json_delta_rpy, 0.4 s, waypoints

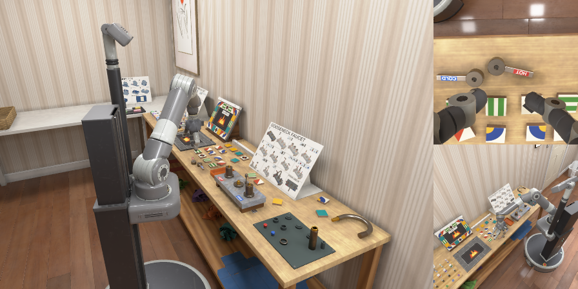R 279 576 119, -1 2 -100, -21 98 2, 44, tips 0 -34 176, 30 125 157, 0 33 178, -30 124 157. Base. Camera 159 -1099 822, 14 91 -39, 99 -16 -1

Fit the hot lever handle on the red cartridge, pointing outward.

{"arm": {"position": {"x": -8.9, "y": 10.5, "z": -49.4}, "rotation": {"roll": 0.1, "pitch": -0.3, "yaw": -10.7}, "grip": 0.69, "thumb": {"thumb_x": 0.0, "thumb_y": -31.0, "thumb_z": 0.1}, "index": {"index_x": 0.0, "index_y": 0.3, "index_z": -0.2}, "middle": {"middle_x": 0.0, "middle_y": 29.6, "middle_z": 0.1}, "ring": {"ring_x": 0.0, "ring_y": 0.3, "ring_z": -0.2}}}
